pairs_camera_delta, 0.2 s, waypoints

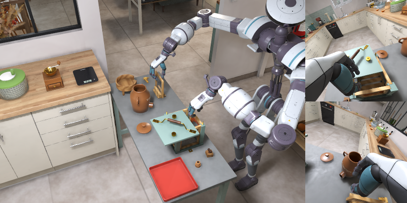R 49 -183 2132, 15 83 54, -97 22 -5, 26, tips 21 35 153, 34 81 155, 9 81 155. L 270 63 1799, 2 58 81, 82 -48 33, 25, tips 22 -35 153, 34 -81 154, 9 -81 154. Base. Camera 1514, -1 -75 -66

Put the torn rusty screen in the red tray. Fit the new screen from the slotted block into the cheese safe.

R: position x=+2 y=-24 z=+45 rotation rx=+1.2 ry=-7.0 rz=-0.8 grip=-1 thumb thumb_x=+0 thumb_y=+0 thumb_z=+0 index index_x=+0 index_y=-1 index_z=+0 middle middle_x=+0 middle_y=+0 middle_z=+0 | L: position x=+7 y=-4 z=+30 rotation rx=-4.2 ry=+3.6 rz=+6.5 thumb thumb_x=+0 thumb_y=+0 thumb_z=+0 index index_x=+0 index_y=+0 index_z=+0 middle middle_x=+0 middle_y=+0 middle_z=+0 | base forward=+0 left=+0 turn_left=+0.0
